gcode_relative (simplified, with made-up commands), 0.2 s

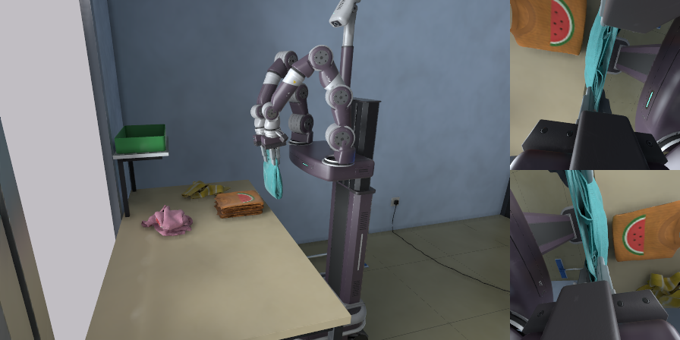R 283 -66 248, -16 10 -98, 99 0 -16, 11. L 291 61 269, -15 -10 -98, -99 0 15, 8. Base. Camera 742 1281 639, -27 -92 -30, -96 28 0

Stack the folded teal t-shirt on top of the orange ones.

T1 G91 G1 X0.0 Y0.0 Z0.0 A0.0 B0.0 C0.0 S5.7
T2 G91 G1 X0.0 Y0.0 Z0.0 A0.0 B0.0 C0.0 S4.7
M100 (base) 29.4 -34.8 0.1
